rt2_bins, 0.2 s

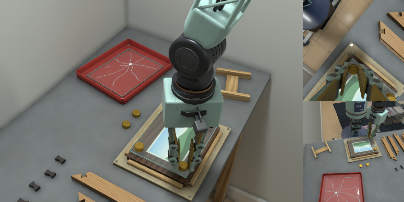R 654 -41 78, 0 0 -100, 85 52 0, 24. Camera 456 507 808, 35 -65 -68, -87 -49 2

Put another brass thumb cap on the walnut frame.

0 128 128 128 128 128 64 254
